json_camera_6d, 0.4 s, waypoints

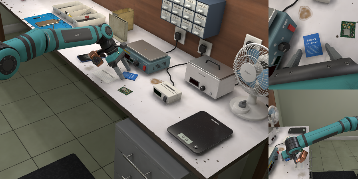R -45 -83 1561, 49 81 32, -33 51 -79, 80. Camera 816, 6 -83 -56
{"arm": {"position": [-0.045, -0.083, 1.561], "rotation": [0.806, -0.286, -0.518, -0.330, 0.509, -0.795], "gripper": 0.080}}

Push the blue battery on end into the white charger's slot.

{"arm": {"position": [-0.044, -0.082, 1.561], "rotation": [0.807, -0.285, -0.518, -0.330, 0.510, -0.795], "gripper": 0.017}}
